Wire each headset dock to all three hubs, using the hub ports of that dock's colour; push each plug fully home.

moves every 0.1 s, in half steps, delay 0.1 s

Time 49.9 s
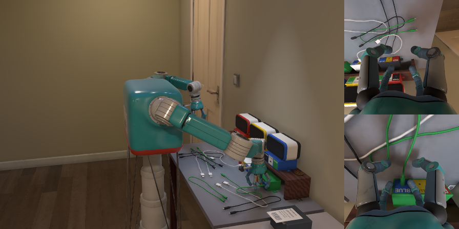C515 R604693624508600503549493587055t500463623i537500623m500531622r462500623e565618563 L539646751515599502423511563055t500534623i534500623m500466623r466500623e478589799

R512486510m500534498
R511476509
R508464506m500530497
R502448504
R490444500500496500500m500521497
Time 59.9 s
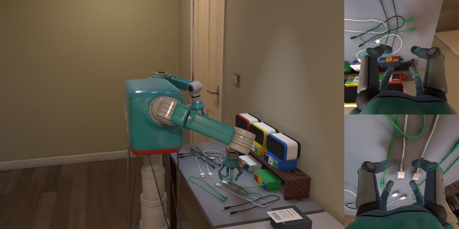C515 R570690637492599507400492497059t500464623i536500623m500536623r464500623e568612565 L539646751515599502423511563055t500534623i534500623m500466623r466500623e478588799

hold
R500494500
hold
hold
R491518508500504500500t500504500i496500500m500496500r504500500
R486538514500506500500i495500500r505500500
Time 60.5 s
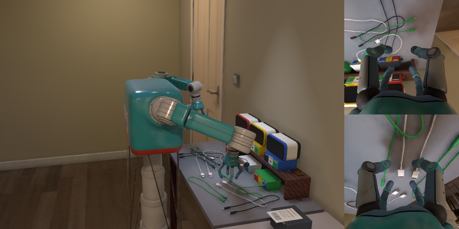C515 R570689638492599508400492498059t500464623i536500623m500536623r464500623e568612566 L539646751515599502423511563055t500534623i534500623m500466623r466500623e478588799

R488538511500504500500t500504500m500496500r505500500
R496526505t500504500i495500500m500496500r505500500
R500516500t500504500i495500500m500496500r505500500
R498512499t500504500i495500500m500496500r505500500
Rt500504500i495500500m500496500r505500500
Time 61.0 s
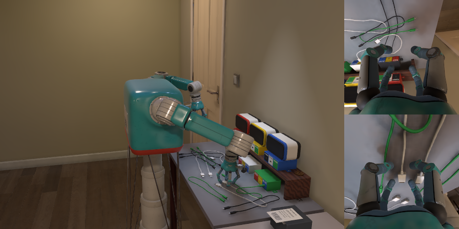C515 R568697639492599508400492500046t500471623i529500623m500530623r471500623e567617568 L539646751515599502423511563055t500534623i534500623m500466623r466500623e478588799

Rt500504500i495500500m500496500r505500500
Rt500504500i495500500m500496500r505500500
Rt500504500i495500500m500496500r505500500
R498502499t500504500i495500500m500496500r505500500
R498504499t500504500i495500500m500496500r505500500
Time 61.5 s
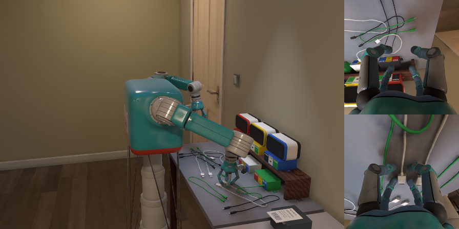C515 R568698639492599508400492500035t500476623i522500623m500524623r478500623e567617568 L539646751515599502423511563055t500534623i534500623m500466623r466500623e478588799

R497504500t500504500i496500500m500496500r505500500
R497504500i496500500m500501500r501500499
Rt500503500i496500500m500501500r500500499
Rt500503501i496500501
Rt500503501i496500500
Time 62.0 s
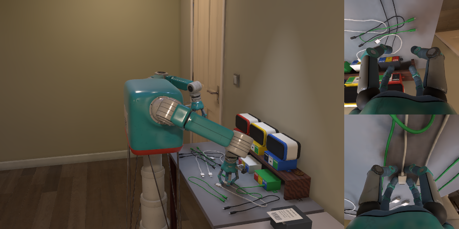C515 R568698640493599508400492500029t500481622i516500623m500524623r480500623e567617568 L539646751515599502423511563055t500534623i534500623m500466623r466500623e478588799

Rt500503501i496500500
Rt500504500i495500500
Rt500505500i495500500
Ri495500500
R496502499t500504500i501500500r500500501
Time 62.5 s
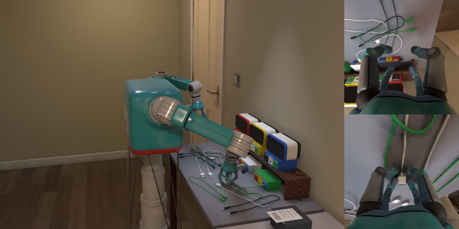C515 R568698639493599508400493500022t500488623i510500623m500524623r479500623e567617568 L539646751515599502423511563055t500534623i534500623m500466623r466500623e478588799

Rt500504500
Rt500505500i502500500
Rt500503500r501500499
Rt500512493i481500489m500480492r521500490
Rt500523482i465500472m500464477r537500474
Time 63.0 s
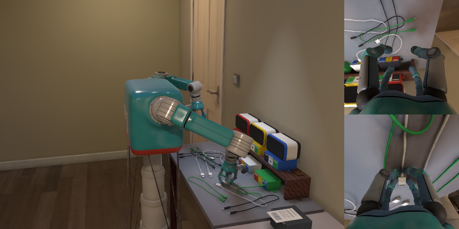C515 R568698640492599508400492500019t500491623i511500623m500524623r480500623e567617568 L539646751515599502423511563055t500534623i534500623m500466623r466500623e478588799

Rt500530472i458500456m500456462r543500460
R498498499t500528474m500458463r542500461
Rt500526476
hold
hold
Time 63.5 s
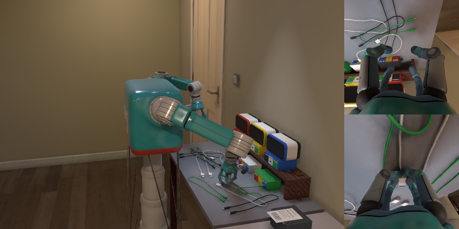C515 R568698639492599508400492500011t500496620i508500622m500520622r483500622e567617568 L539646751515599502423511563055t500534623i534500623m500466623r466500623e478588799

R499492502
R499484502
R500470500i461500458
R498462499
R498474499
hold
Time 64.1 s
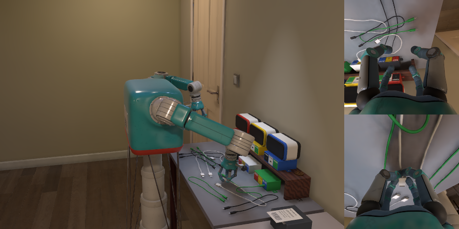C515 R568692639492599508400492500011t500496620i508500622m500520622r483500622e568614567 L539646751515599502423511563055t500534623i534500623m500466623r466500623e478588799

R500496500
hold
hold
hold
R499472502498516499500
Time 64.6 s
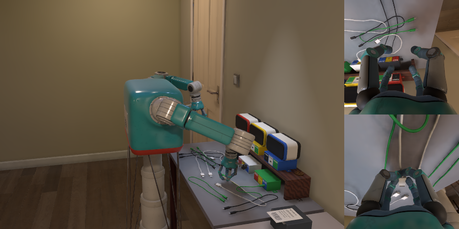C515 R568692639492599508400492500011t500496620i508500622m500520622r483500622e568614567 L539646751515599502423511563055t500534623i534500623m500466623r466500623e478588799

R501448506497534497500
R505448517497548497500
R510464526496558499500
R513478534497562497500
R515488535497564497500
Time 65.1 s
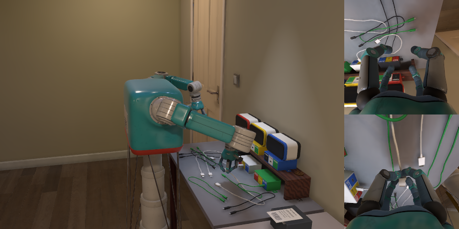C515 R570682645497600507411494544011t500496620i508500622m500520622r483500622e569612570 L539646751515599502423511563055t500534623i534500623m500466623r466500623e478588799

R513494534497564497500
R513498531500564497500
R513500531500564497500
R513500531500564497500
R512500533501564496500
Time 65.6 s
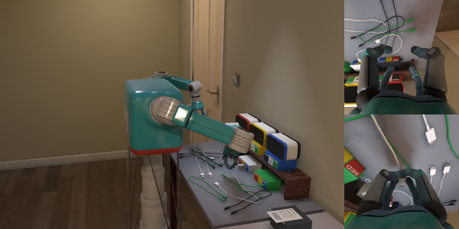C515 R575682654503600506452496587011t500496620i508500622m500520622r483500622e569616579 L539646751515599502423511563055t500534623i534500623m500466623r466500623e478588799

R512500533503564497500
R513502534504564495500
R513504534504564495500
R517506537505562497500e492514538
R521510538505562497500
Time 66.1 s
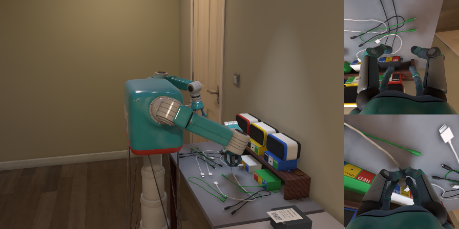C515 R579683663509599505509494599011t500496620i508500622m500520622r483500622e567621589 L539646751515599502423511563055t500534623i534500623m500466623r466500623e478588799

R527524537505554497500t500525477
R529536534504542498500
R529540524503524497500
R524538512501508498500
R513524503
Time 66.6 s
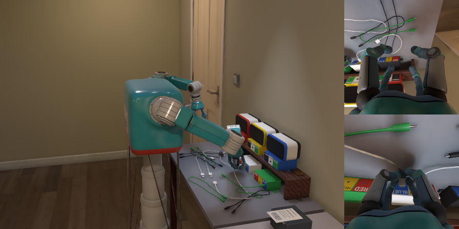C515 R587693671513599504540491591010t500496620i507500621m500520622r483500622e563626599 L539646751515599502423511563055t500534623i534500623m500466623r466500623e478588799

hold
hold
hold
R506498502
R513498506502498501500
R516498508503496503500
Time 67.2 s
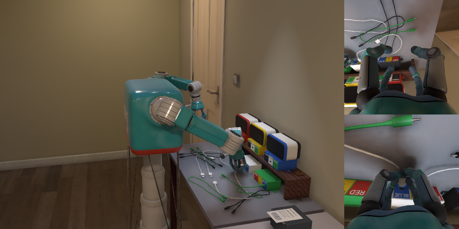C515 R588694671513599505540491591010t500496620i507500621m500520622r483500622e563626600 L539646751515599502423511563055t500534623i534500623m500466623r466500623e478588799

R513498506
R510500503
R509500502
R507502501
R507500501500502500500
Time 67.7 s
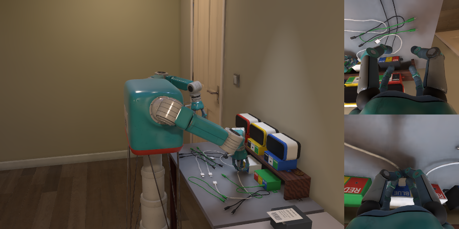C515 R591695672511599506538490592010t500497620i507500621m500520622r483500622e563626602 L539646751515599502423511563055t500534623i534500623m500466623r466500623e478588799

R508500499500508500500
R511498499501512498500
R512496502501516496500
R512492507501520493500
R518492507501514493500
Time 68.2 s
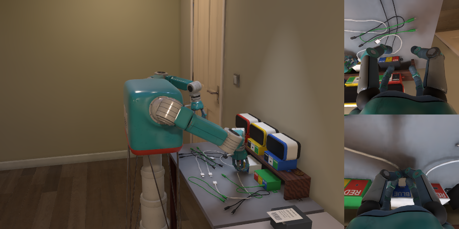C515 R591695673512599505546490588010t500497620i507500621m500520622r483500622e562626604 L539646751515599502423511563055t500534623i534500623m500466623r466500623e478588799

R525490507502506494500
R532488508
R538488508502502494500
R541488507
R542488508
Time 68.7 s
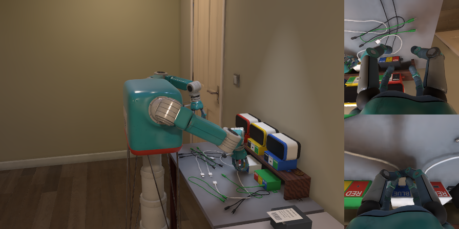C515 R591695673512599504549490587011t500496620i507500622m500520622r483500623e561626605 L538646751515599502423511563055t500534623i534500623m500466623r466500623e478588799

R544486510503502497500
R542482508502502501500
R535482508501502498500
R529484506
R527484504
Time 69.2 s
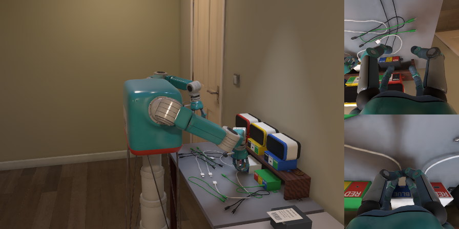C515 R591695673508600503549493587011t500496620i507500622m500520622r483500623e561626606 L539646751515599502423511563055t500534623i534500623m500466623r466500623e478588799

hold
hold
R519482502501504498500
R510478500499506502500
R504480498499506502500
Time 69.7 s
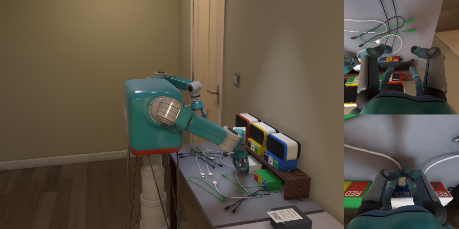C515 R591694673506600503550494586010t500496620i507500622m500520623r483500623e562625606 L539646751515599502423511563055t500534623i534500623m500466623r466500623e478588799

R500482497500502503500
R501486493500488500500t500521481
R503492493501476498500t500520481r542500459
R507500495501482498500
R507500501
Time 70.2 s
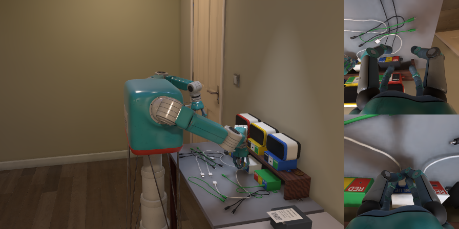C515 R591692672504600503542496591006t500501617i507500621m500520622r483500623e563624605 L539646751515599502423511563055t500534623i534500623m500466623r466500623e478588799

hold
R500498500500500500500
hold
hold
Ri463500459
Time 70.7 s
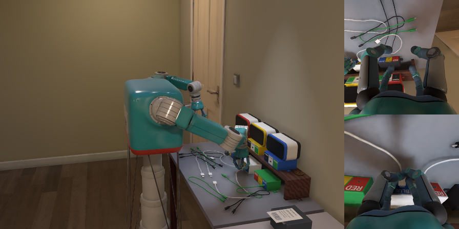C515 R591693672504600503541496591005t500501617i507500621m500520622r483500623e563624605 L539646751515599502423511563055t500534623i534500623m500466623r466500623e478588799

hold
Rt500518481i465500461m500459464r541500461
Rt500514487i470500471m500465474r536500471
Rt500509492i476500481m500471482r530500480
Rt500503496i484500489m500479489r522500487
Rt500497500i493500496m500489495r513500494
